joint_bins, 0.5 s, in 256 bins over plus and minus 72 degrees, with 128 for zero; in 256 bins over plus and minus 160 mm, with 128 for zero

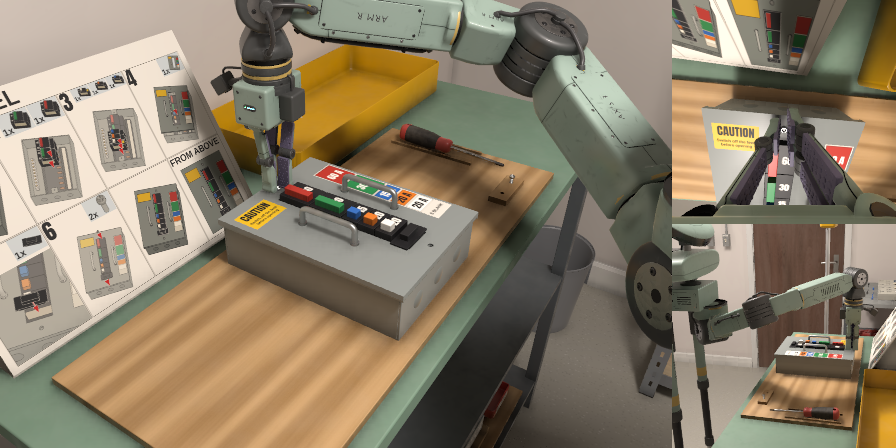R joints 47 111 -81 85 -69 100 40, 764 -12 104, 0 1 -100, 3 -100 -1, 8. Torso joints 581. Base. Camera 300 608 548, 42 -71 -56, -86 -50 0

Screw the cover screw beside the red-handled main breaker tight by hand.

128 129 127 128 129 127 140 0 128 128 128 128
